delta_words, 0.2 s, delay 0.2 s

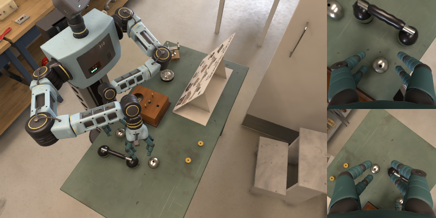R -137 898 359, 7 91 -41, -99 0 -17, 40, tips 19 -28 131, 19 28 131, -19 28 131, -19 -28 131. L -277 1024 520, 5 91 -41, -99 1 -12, 68, tips 19 42 131, 19 -42 131, -19 -42 131, -19 42 131. Base. Camera 1953, -4 85 53, 100 5 0

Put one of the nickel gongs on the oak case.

R right 0 open 1t500500500i500500500m500500500r500499500 L right 2 down 9 away 1 tipaway 0 open 1t500500500i500500500m500499500r500500500 B500500500
